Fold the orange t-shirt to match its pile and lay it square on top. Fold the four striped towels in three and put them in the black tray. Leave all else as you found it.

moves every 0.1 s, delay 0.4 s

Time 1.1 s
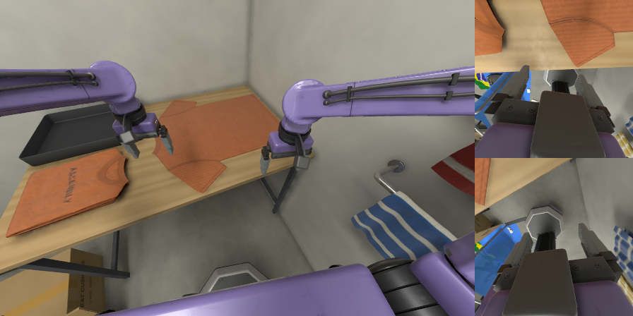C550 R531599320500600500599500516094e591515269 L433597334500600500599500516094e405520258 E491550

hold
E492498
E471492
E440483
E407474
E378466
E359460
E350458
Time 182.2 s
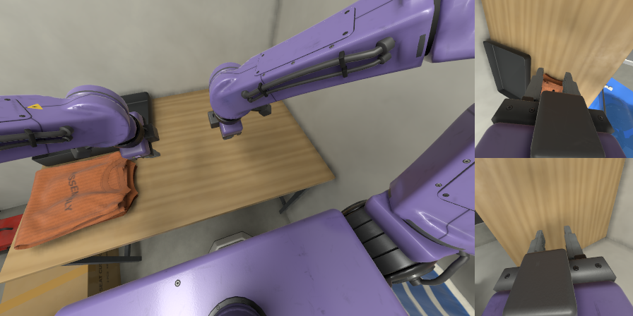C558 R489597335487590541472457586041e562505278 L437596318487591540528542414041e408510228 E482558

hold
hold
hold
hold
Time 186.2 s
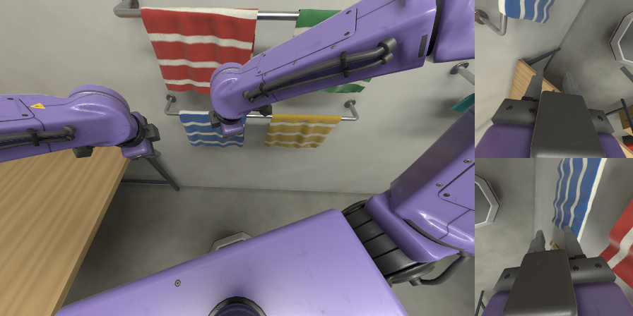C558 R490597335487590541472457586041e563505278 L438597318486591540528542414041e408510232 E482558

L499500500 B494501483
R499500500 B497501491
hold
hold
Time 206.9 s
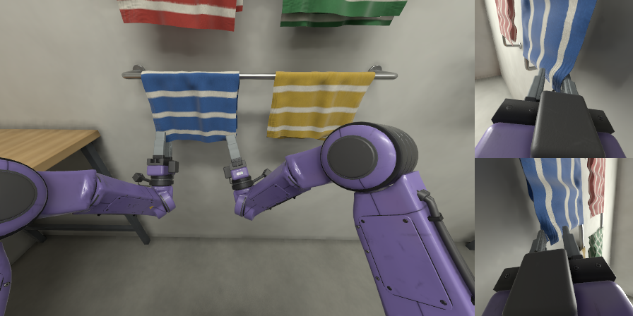C535 R493561364475426562499436423035e545534298 L440560367501424564501564576035e425538279 E490535

hold
hold
hold
hold
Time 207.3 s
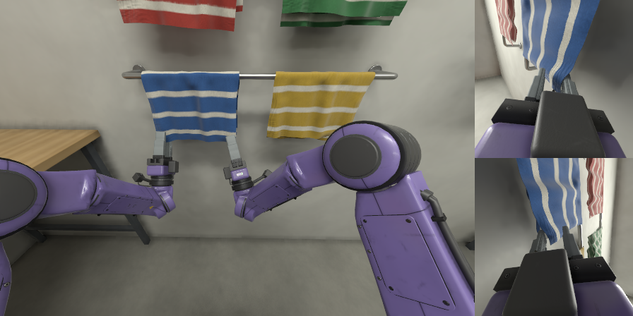C535 R493561363475426562499436423035e546534298 L440560367501424564501564576035e425538279 E490535

hold
hold
hold
hold
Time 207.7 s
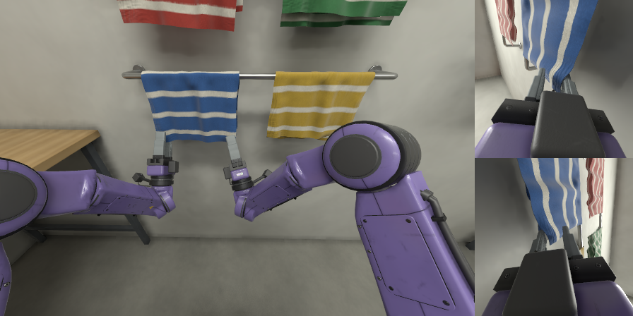C535 R493561363475426562499436423035e546534298 L440560367501424564501564576035e425538279 E490535

hold
hold
hold
hold
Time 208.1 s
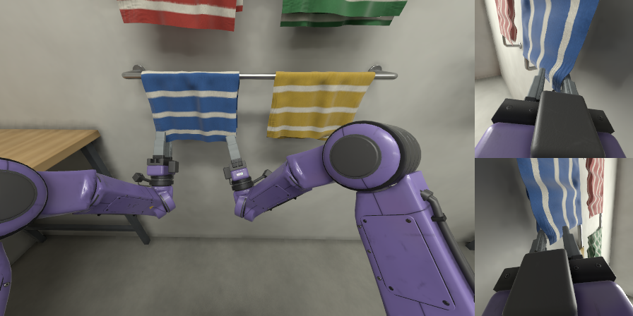C535 R493561363475426562499436423035e546534298 L440560367501424564501564576035e425538279 E490535

R500501501500500500492 L500501502500500500492
R500502503500500500483 L500502503500500500483
R500503504 L501503504
R500504504500500500492 L500503504500500500491
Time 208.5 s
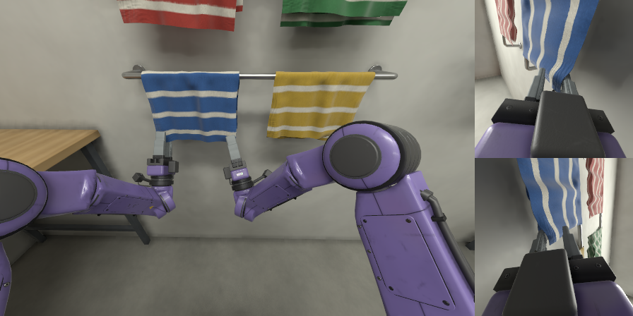C535 R493561363475426562499436423035e546534298 L440560367501424564501564576035e425538279 E490535

R500504504 L500503504
R500504504500500500495 L500504504500500500495
R500503504500500500495 L500504504
R501503504 L500503504
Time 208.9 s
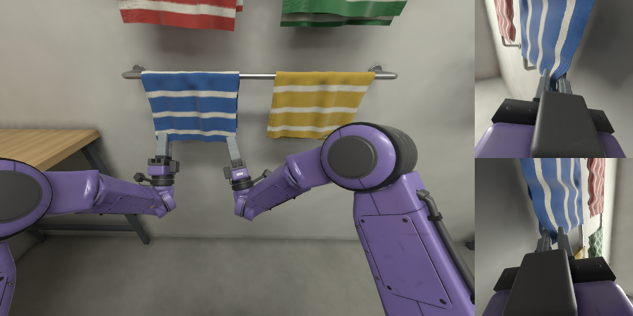C535 R493562364475426562499436423010e545535299 L440560368501424564501564576008e425538280 E490535

hold
hold
hold
hold
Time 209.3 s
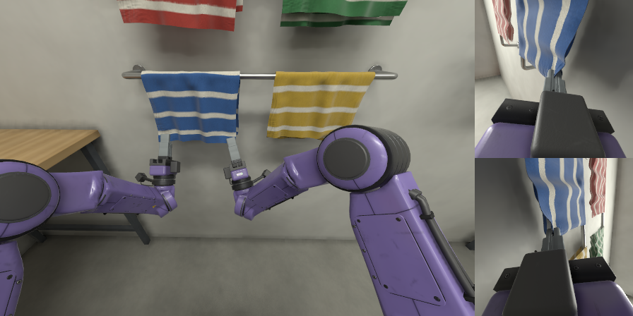C535 R493563366475426562499436423002e545536300 L440562370501423564501564577002e426540281 E490535

hold
hold
hold
hold
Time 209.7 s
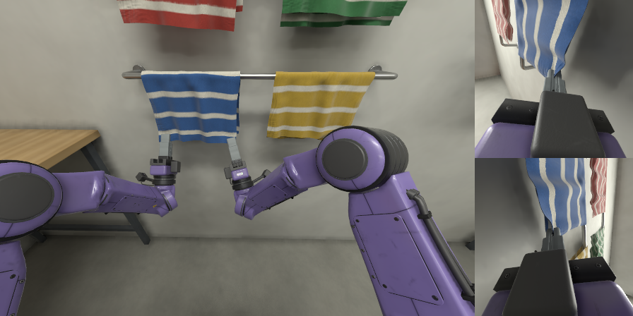C535 R493564366475426562499436423002e545537300 L440562370501423564501564577002e426540281 E490535

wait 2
R500499498498500500500 L500500497498500500500
R500499495495500500500 L500499494496500500500
R500497492491500501500 L500498490492500500500
R500496489488500501500 L500497487489500500500
R500494487486500500500 L500496484486500500500
R500494484484499500500 L500495482484499500500
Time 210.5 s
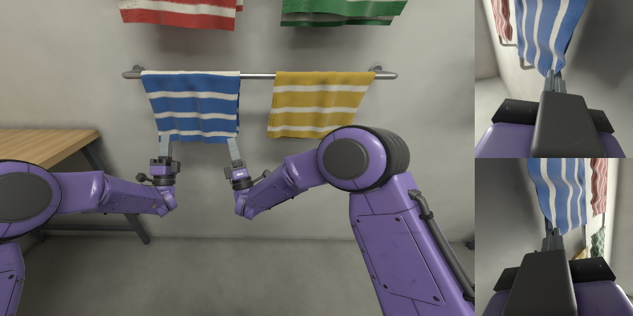C535 R493564366475427563499435424002e545536300 L440562369501425566501566575002e426540281 E490535

R501494484483500500500 L500495481483499500500
R501494483482500501500 L500495481483500500500
R500494484482500500500 L499495482483500500500
R499493484482500500500e522479468 L499495483482500500500
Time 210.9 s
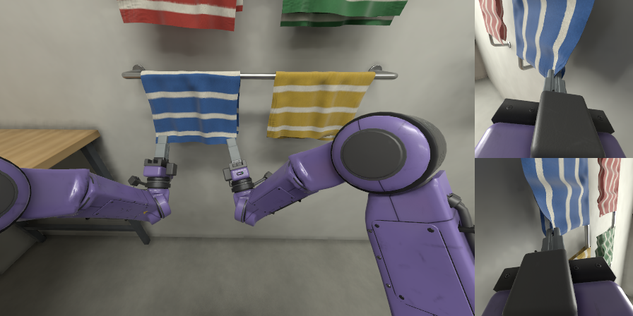C535 R493562362475437574499424435002e545529293 L440561364501435576501576565002e429531274 E490535

R500493484482500500500e533485476 L499494484482500500500
R500493485483500501500e540490483 L499495485482499500500e493481453
R500494487485499500500e537495487 L499498488484499500500e441492460
R499495489488499500500e531498491 L499497490487500500500e403507469
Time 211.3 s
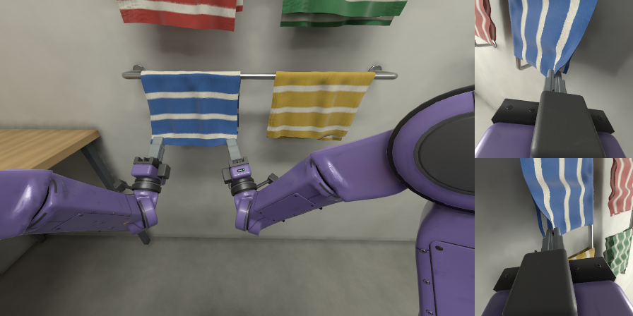C535 R494560355475458587499410457002e550517277 L440559357501456590501590544002e438517256 E490535

R498495491489500500500e527500493 L499496491489501500500e401520476
R499495490488500500500e529501495 L500494490488500500500e411531477
R501493488486500500500e533503495 L501493488486500500500e421539477
R500492485484500500500e536506496 L500492486484501500500e433543478
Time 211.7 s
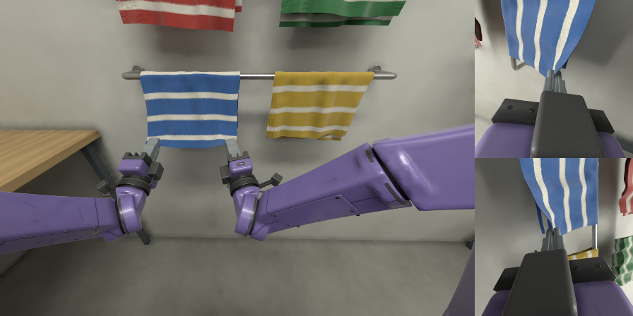C535 R494557350475476594500403475002e563514271 L439558352500476597500597524002e422513241 E490535

R500491484482500501500e535508498 L499492485483501501500e448540480
R500491484482500501500e532510499 L500491484482501501500e463534484
R500490484482500501500e527510501 L501491483482501501500e474527488
R500490483482500500500e523511503 L501491482482501501500e483520490
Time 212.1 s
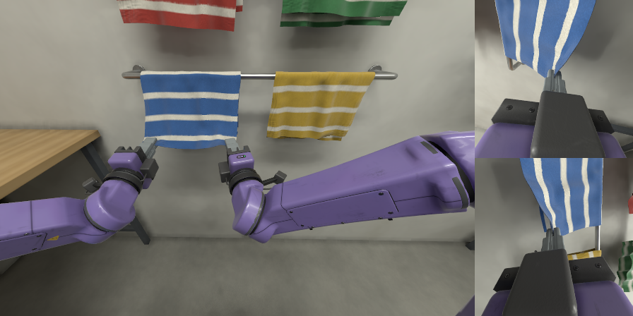C535 R494556346475490596500401490002e572515270 L439556348499490599501599510002e398522234 E490535

R500489482482499500500e520510505 L500491482482500501500e489513493
R501489481483499500500e517510506 L500490481482500500500e494507495
R501489481483500500500e513509508 L502490481482500500500e498502497
R502489482483500500500e508508509 L502490481483500500500e501499499
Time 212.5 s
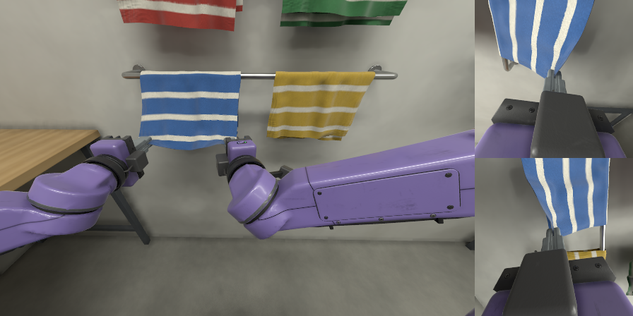C535 R494551339475515596501401516002e586519270 L439552341500515599500599485002e381537227 E490535

R501489483484500500500e506508510 L502491482484500500500e501498502
R502490486487500500500e504506509 L502492485487501500500e501499503
R501493489491500500500e501505507 L502494489490501500500e501499503
R500496493495500500500e501503504 L501496493494500500500e501499503
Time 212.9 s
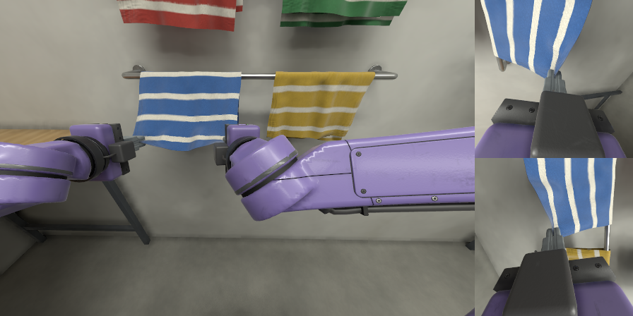C535 R494547332475536590500407538002e591522272 L440548334500537593500593463002e380539225 E490535

hold
R500499499499500500500
hold
hold
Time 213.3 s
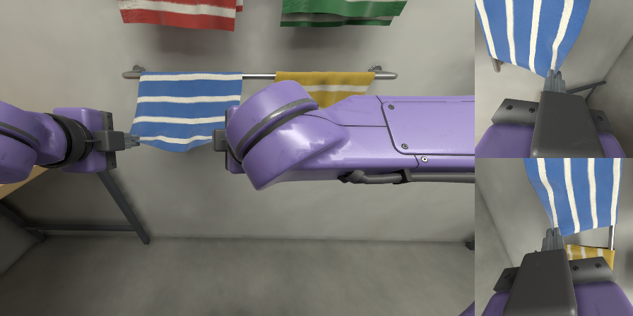C535 R494544328475547584500413549002e592524274 L440545329501549587500587451002e380538226 E490535

hold
hold
hold
hold
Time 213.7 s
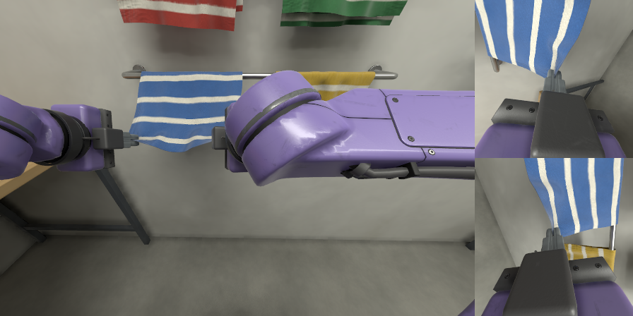C535 R494544327475549584500414550002e592524275 L440545329501550587500587450002e380538226 E490535

R500499500 L500499500
R500496500e500497501 L500497500e500496500
R500493500e501493501 L500493500e500492500
R500489500e501488500 L500489500e500488500
R500486500e501485500 L500485500e500485500
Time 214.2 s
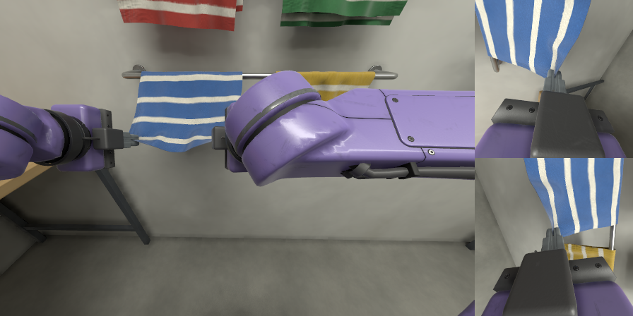C535 R494544327475548584500414550002e592524275 L440545329501550587500587450002e380538226 E490535

R500481500e500481500 L500481500e500481500
R500478500e500478500 L500478500e500478500
R500475500e500476499 L500475500e500476500
R500472500e500476499 L500472500e501475500
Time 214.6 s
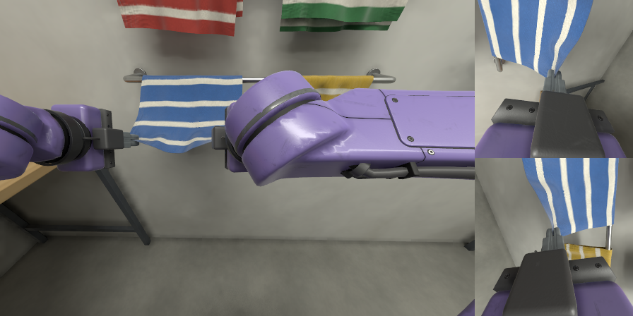C535 R494544327475548584500413550002e592525275 L440545329501550587500587450002e380539226 E490535

R500471500e500476499 L500471500e501475500
R500474500e500476500 L500474500e501476500
R500476500e500476500 L500476500e500476500
R500477500e501476500 L500477500e500476500
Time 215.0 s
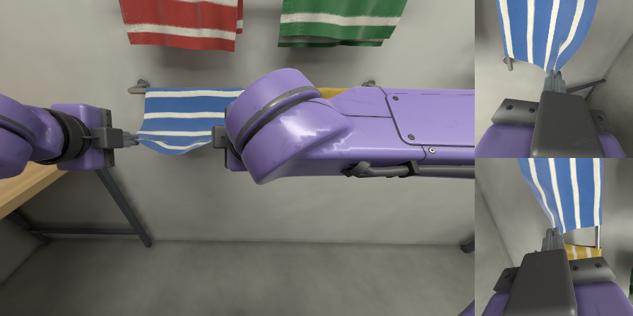C535 R494544327475548584500414550002e592525275 L440545329501550587500587450002e380539226 E490535

R500476500e501476500 L500476500e500476500
R500476500e501476500 L500476499e500476500
R500475500e500476500 L500475500e500476500
R500477500e501476500 L500477500e500476500
